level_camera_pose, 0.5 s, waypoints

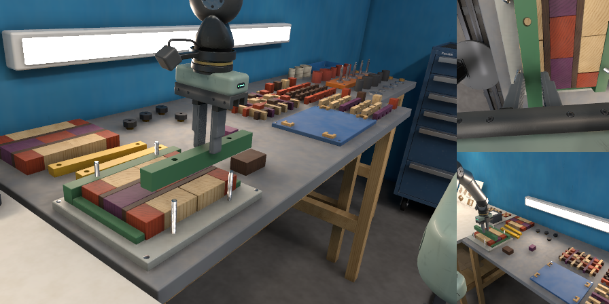R -18 232 595, 0 100 0, -80 0 61, 23. Base. Camera 351, 3 38 92, 100 -7 0
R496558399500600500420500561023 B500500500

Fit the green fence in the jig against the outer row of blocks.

R498559386500600500420500561000
